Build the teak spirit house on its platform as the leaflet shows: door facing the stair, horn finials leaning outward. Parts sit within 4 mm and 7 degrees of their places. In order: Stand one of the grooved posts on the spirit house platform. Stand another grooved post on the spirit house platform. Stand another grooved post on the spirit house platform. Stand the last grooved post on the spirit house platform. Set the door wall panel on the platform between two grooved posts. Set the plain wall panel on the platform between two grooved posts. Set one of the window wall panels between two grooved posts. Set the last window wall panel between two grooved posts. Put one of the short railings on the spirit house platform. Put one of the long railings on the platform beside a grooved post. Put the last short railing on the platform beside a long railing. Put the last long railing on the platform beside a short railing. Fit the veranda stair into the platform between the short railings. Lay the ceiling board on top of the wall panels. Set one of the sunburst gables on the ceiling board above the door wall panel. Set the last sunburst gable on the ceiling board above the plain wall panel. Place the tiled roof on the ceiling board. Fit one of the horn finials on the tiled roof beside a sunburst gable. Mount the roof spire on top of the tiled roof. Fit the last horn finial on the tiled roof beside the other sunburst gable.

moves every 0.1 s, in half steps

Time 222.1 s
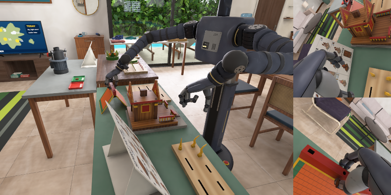C526 R440620535497600499405497468019t515530625i523564625m506563626r490540566l479539559e505544608 L550581400500600500585500448068t515495625i524412625m506412625r490460566l478461559e645537401

Ri500496500
Ri500496500m500501499
Rt501509498i500497499m500495498
Rt502524492i499491496m499488495r500500498l500500498
Rt504537484i497484493m499482492r500500497
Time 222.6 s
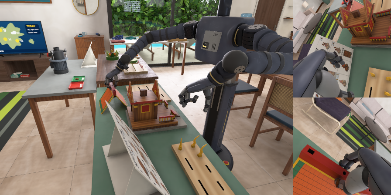C526 R440620535497600499405497468015t515532624i524561625m506561625r490540565l479539558e505544608 L550582400500600500585500448068t515495625i524412625m506412625r490460566l478461559e645537401

R500498500t505538481i497482492m499481490l501500497
R500486500t505537482m499481491r500500497
R500470500r500500497l501501498
R500448500l500500498
